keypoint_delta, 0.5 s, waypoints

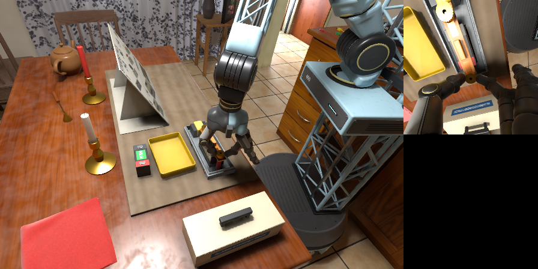R 98 542 508, -1 100 1, 100 1 -2, 21, tips 0 -23 176, 30 98 175, 0 21 177, -30 107 171. Camera 648, 5 68 73, 100 -7 0

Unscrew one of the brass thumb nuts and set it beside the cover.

R500500500518500485481500514t500504499i500500500m500494499r500501499
